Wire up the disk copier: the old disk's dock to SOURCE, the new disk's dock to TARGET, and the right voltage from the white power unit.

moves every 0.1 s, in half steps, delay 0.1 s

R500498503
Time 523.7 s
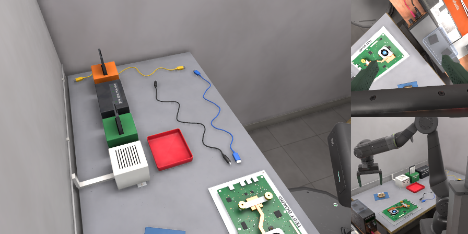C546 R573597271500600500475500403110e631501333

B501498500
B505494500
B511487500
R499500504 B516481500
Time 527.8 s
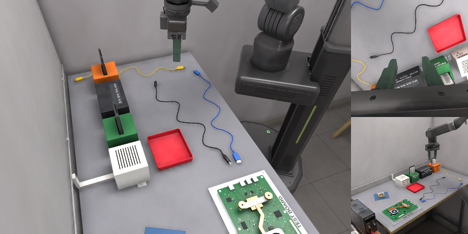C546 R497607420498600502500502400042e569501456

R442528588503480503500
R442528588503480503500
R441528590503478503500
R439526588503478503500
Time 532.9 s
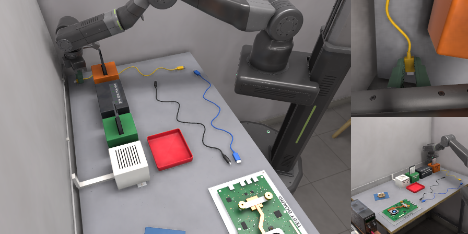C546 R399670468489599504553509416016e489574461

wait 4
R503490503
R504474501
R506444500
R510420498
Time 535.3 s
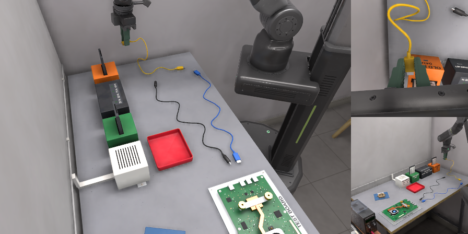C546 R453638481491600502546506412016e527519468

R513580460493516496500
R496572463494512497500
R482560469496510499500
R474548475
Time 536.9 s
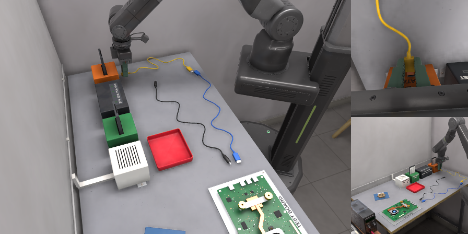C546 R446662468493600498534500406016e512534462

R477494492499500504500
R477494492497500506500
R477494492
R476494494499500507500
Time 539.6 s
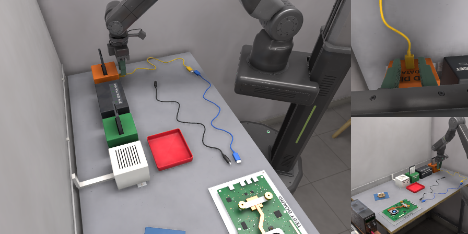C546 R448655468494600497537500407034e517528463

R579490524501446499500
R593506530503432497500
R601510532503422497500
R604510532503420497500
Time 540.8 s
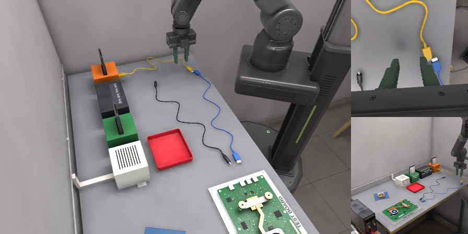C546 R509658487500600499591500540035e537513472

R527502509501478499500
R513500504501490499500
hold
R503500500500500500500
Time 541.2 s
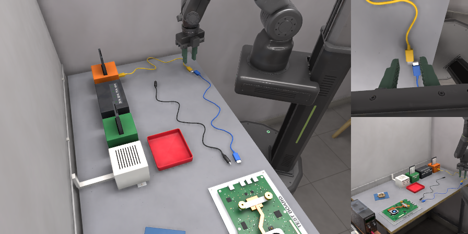C546 R514659489500600500585500553035e537512473

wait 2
R500498500
hold
R500504500
R501512499
R501522499
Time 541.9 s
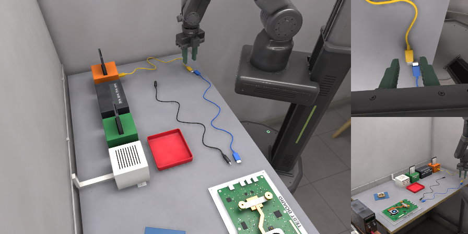C546 R514660489500600500585500553035e536513473

R501532499499502501500
R501536499
R501530499
R501522499
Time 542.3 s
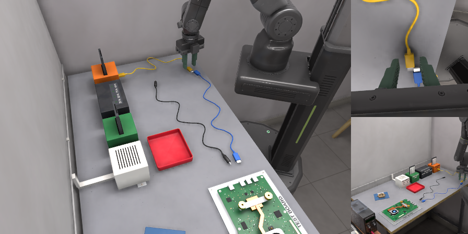C546 R514668488500600500585500552035e527519472

R501518499
R501512501
R501504501
hold
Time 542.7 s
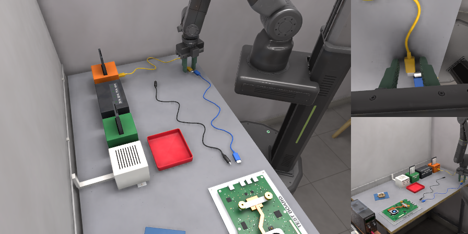C546 R514670488500600500585500552035e524521472

R501500499500500500465
hold
hold
hold
hold
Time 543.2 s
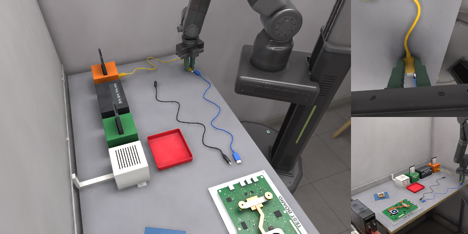C546 R514671488500600500585500552016e524521472

hold
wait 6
R501488499500502500500
R501474499500504500500
R500450492500510500500
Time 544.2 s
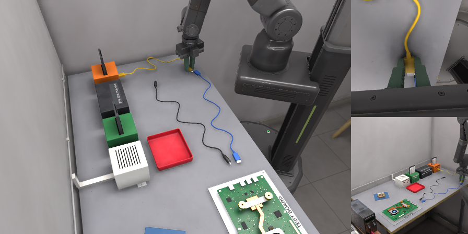C546 R514670488500600500585500552016e525520472

R498434479500518500500
R494440453500534500500
R488456431500548500500
R482476411500556500500
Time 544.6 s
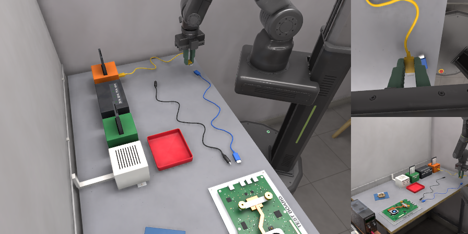C546 R512657481500600500594500533016e542510466

R480492402499562499500
R477500399499566499500
R471500402499568501500
R459500409499570501500
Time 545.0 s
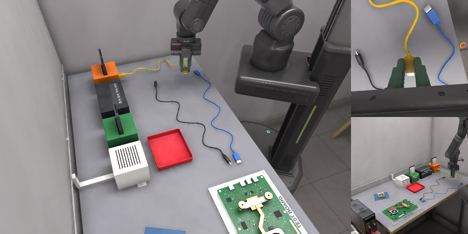C546 R508655462500600500600500493016e543510457

R442502418497572500500
R424502434497572500500
R412502450500570500500
R407502462500566500500
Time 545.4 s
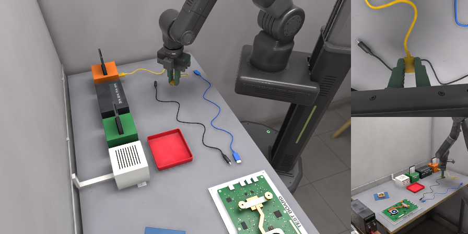C546 R493655442500600500578500437016e537517446

R406502469499562501500
R417508474499550501500
R429516477499536501500
R439522481499526501500
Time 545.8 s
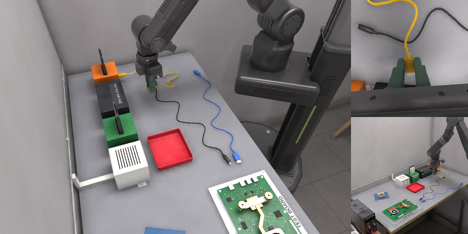C546 R473657435500600500545500411016e527525443

R449524485500518500500
R464520488500510500500
R477514492
R490506496
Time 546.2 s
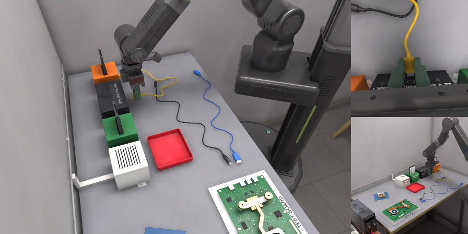C546 R463661432500600500534500406016e521531441

hold
hold
hold
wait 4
R494498500500502500500
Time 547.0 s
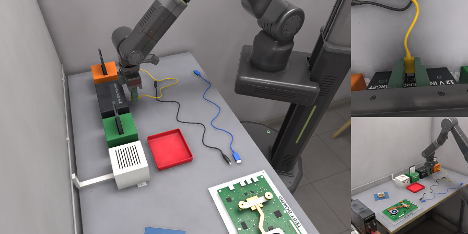C546 R461662431500600500534500406016e520532440

R489500498
R484500496
R483498495500500503500
R479496494499500504500
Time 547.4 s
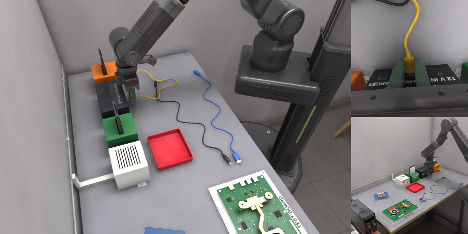C546 R459663431500600500533500406016e518534440

R479496494497500506500
R479494494
R473494491499500507500
hold
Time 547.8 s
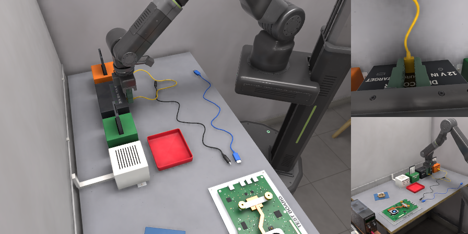C546 R457663430501600500533500406016e517535440

hold
R483494495
R490496499497500506500
R499496501500500503500
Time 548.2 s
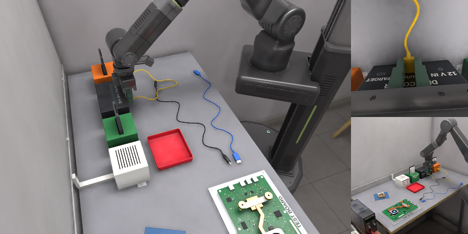C546 R457663430500600500533500406016e517535440

R507496504
R507496504499500501500
R507496504
hold
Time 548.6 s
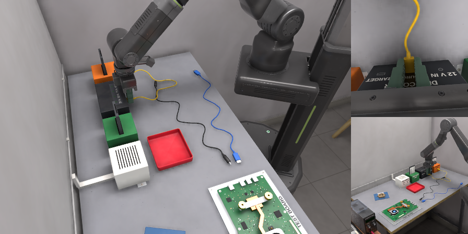C546 R457663430499600500533500406016e518534440

hold
R501496501501500499500
R497496500501500499514
R496496499
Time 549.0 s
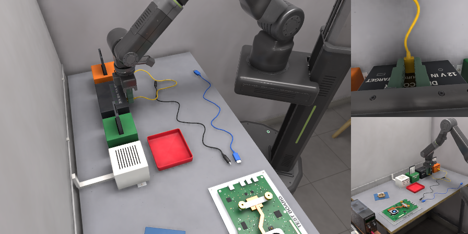C546 R457663430500600500533500406016e518534440

hold
hold
hold
hold
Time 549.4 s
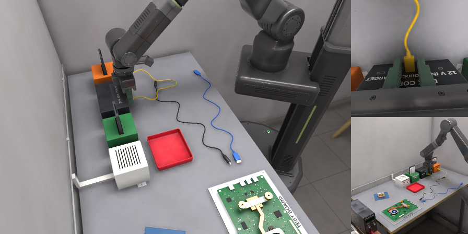C546 R457663430500600500533500406030e518535440

R503496503
R507488504
R513474507500500500505
R523456511500504500500
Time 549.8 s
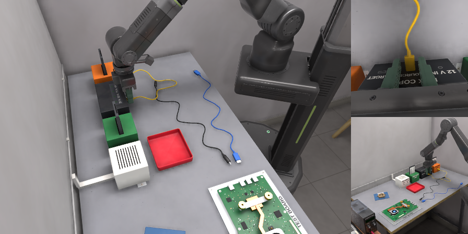C546 R458660431500600500533500406035e519532441

R535448519500510500500
R553464534500522500500
R567486549500534500500
R575500560500542500500
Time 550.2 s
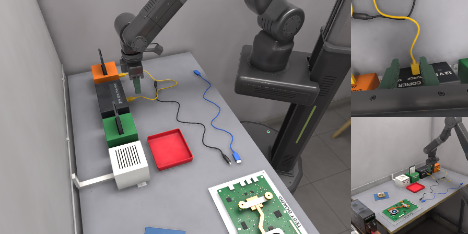C546 R466653436500600500521500402035e526525444

R581506565500546500500
R583508567500548500500
R581508565500548500500
R581508565500548500500
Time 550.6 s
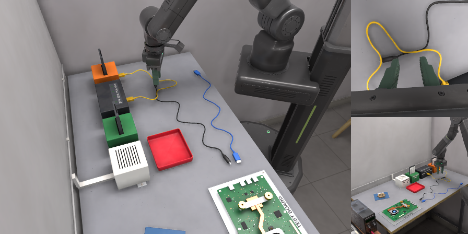C546 R486654452499600500481500402035e534516452

R581510565500548500500
R581510565500548500500
R581508565500548500500
R581508565500548500500
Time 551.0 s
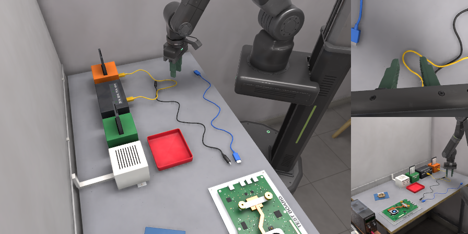C546 R504657466499600500446499416035e539512459

R580510564500548500500
R573508557500542497500
R558506546501534499500
R541504533500524500500
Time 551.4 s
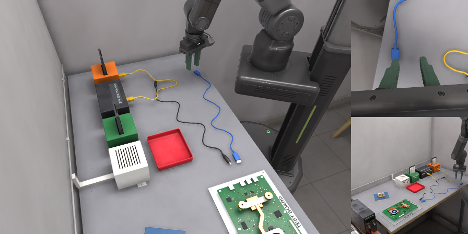C546 R520659478499600500422500437035e540511465

R526502519500514500500
R513502509
R504500501501502499500
hold
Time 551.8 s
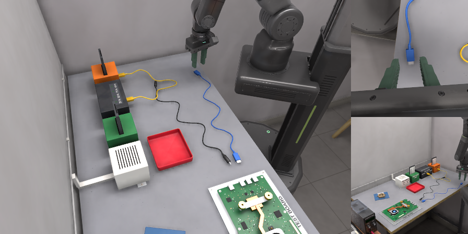C546 R523659481500600500418500443035e540511467

hold
R501500501
hold
R500504500
R500512500
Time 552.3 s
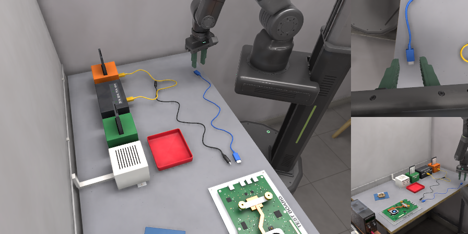C546 R523660481500600500418500443035e540511467

R499522501499498501500
R497532503
R499534501500498500500
R501530501
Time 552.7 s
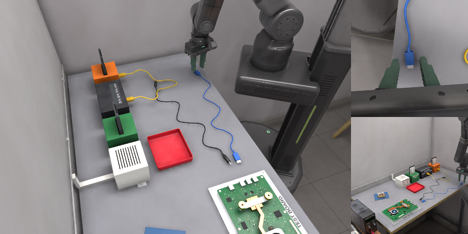C546 R522665481500600500418500442035e534515466

R501524501
R501518501
R501512499
hold
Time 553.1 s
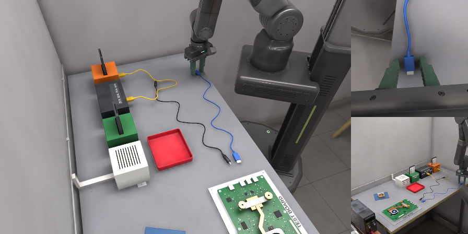C546 R522670481500600500419500442035e525521465

R501500501
hold
R501500501500500500465
hold
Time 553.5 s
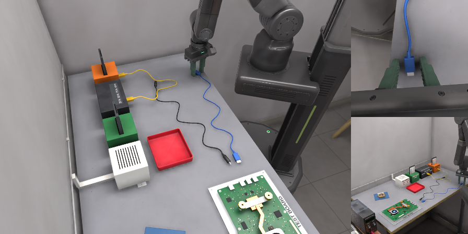C546 R522671481500600500419500442035e525521465

hold
hold
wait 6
R501500499
hold
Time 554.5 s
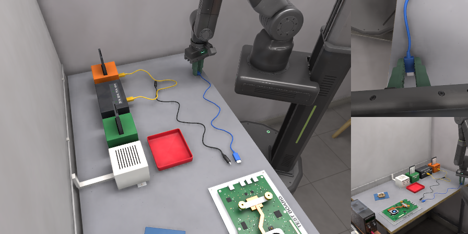C546 R522671481500600500419500442016e525521465

R500500500
hold
hold
R500488500
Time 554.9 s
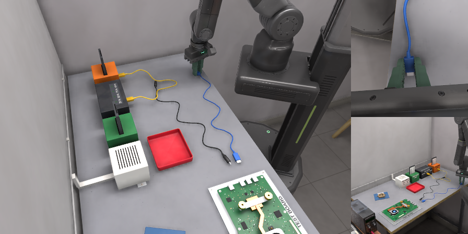C546 R522671481500600500419500442016e525521465

R500472500500498500500
R497446497500492500500
R490426493500486500500
R471428481500474500500
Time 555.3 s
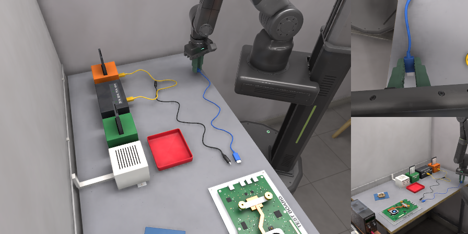C546 R521662481500600500421500438016e539511466

R448444468500462500500
R428472454500452500500
R413496446500446500500
R408506443500444500500
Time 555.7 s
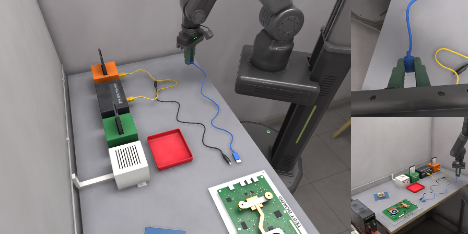C546 R508652473500600500444500417016e543510463

R409506445499444501500
R411506446499444501500
R411506446499444501500
R410506443500444500500
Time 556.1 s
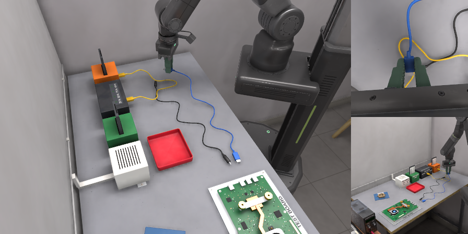C546 R488654460500600500485500401016e533516456

R413506446500446500500
R419512454499454501500
R428518463499464501500
R440524471499476501500
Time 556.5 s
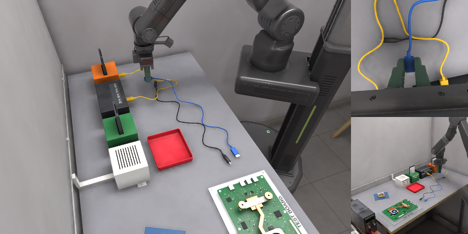C546 R469656449500600500522500403016e523525450

R448526476499484501500
R463520484501490501500
R476514491501496501500
R490508496
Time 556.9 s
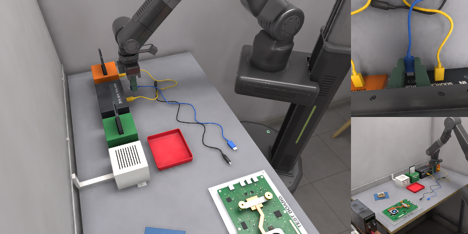C546 R459661445500600500533500406016e518531448

hold
hold
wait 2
R501496501
R503496503
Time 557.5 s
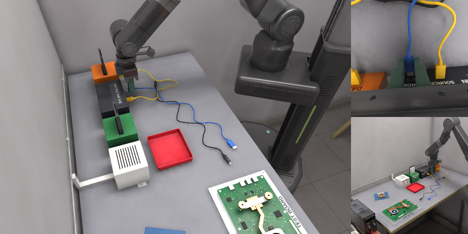C546 R457662444500600500533500406016e517532447

hold
hold
hold
R494500497
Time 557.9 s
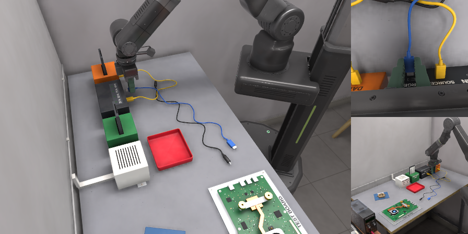C546 R457662444500600500533500406016e517532448

R487502496
R484500493
R481498494499498501500
R480498492
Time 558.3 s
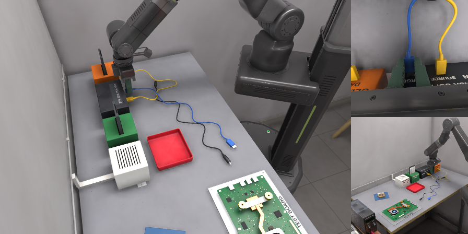C546 R454663443500600500534500406016e515534447

R477496492497500503500
R477496492497500506500
R473496491
R471496490
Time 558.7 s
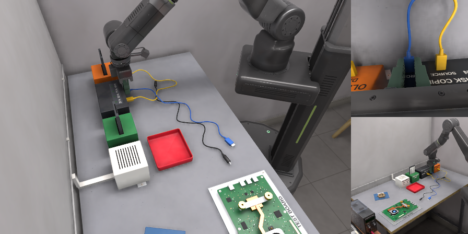C546 R453663442501600500534499406016e514536447

hold
hold
R480496495
R489496498497500506500
R497498500499500504500
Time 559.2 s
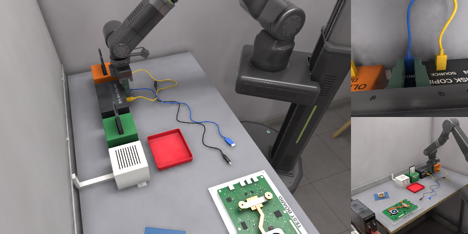C546 R453663442501600500534499406016e514536447

R506498503500500503500
R506498503
hold
hold
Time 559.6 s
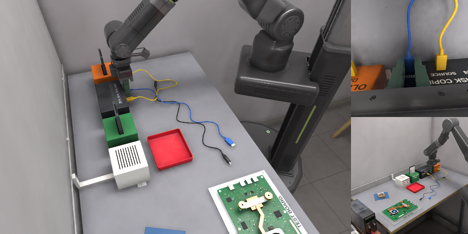C546 R452663442499600500534500406016e515535447

R500498500
R496498499500500500514
R496498499500500500500
hold
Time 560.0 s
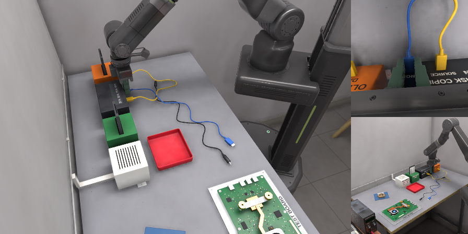C546 R452663442500600500534500406016e514535447

hold
hold
hold
R504494501
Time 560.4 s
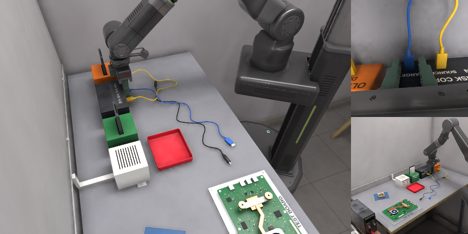C546 R452663442500600500534500406030e514535447

R506486503
R511474502500500500505
R524456503500496500500
R540446499500490500500
